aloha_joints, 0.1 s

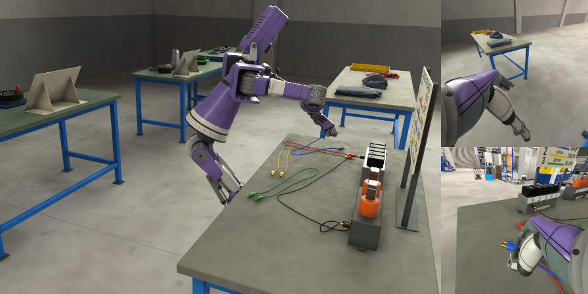R joints 112 21 -110 100 -136 99 -7, 564 -95 64, 49 11 -87, 23 -97 0, 3, tips 18 33 106, 18 58 108, 7 44 64, -10 42 57. L joints 23 40 37 129 44 -91 54, 438 412 179, 35 -35 -87, -71 -70 0, 96, tips 15 12 123, 21 -106 124, 4 -106 125, -13 -107 122. Torso joints 410. Base. Camera -316 -2019 739, 13 93 -35, 99 -12 3
[0.402, 0.705, 0.638, 2.243, 0.771, -1.588, 0.947, 1.00, 0.015, 0.012, 0.123, 0.021, -0.106, 0.124, 0.004, -0.106, 0.125, -0.013, -0.107, 0.122, 1.957, 0.366, -1.925, 1.754, -2.379, 1.721, -0.116, 0.03, 0.018, 0.033, 0.106, 0.018, 0.058, 0.108, 0.007, 0.044, 0.064, -0.010, 0.042, 0.057, 0.410, 0.000, 0.000, 0.000]

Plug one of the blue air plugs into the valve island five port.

[0.402, 0.705, 0.637, 2.243, 0.770, -1.588, 0.947, 1.00, 0.015, 0.012, 0.123, 0.021, -0.106, 0.124, 0.004, -0.106, 0.125, -0.013, -0.107, 0.122, 1.978, 0.379, -1.913, 1.789, -2.360, 1.747, -0.117, 0.00, 0.018, 0.040, 0.102, 0.020, 0.050, 0.104, 0.007, 0.044, 0.064, -0.010, 0.043, 0.056, 0.410, 0.000, 0.000, 0.000]
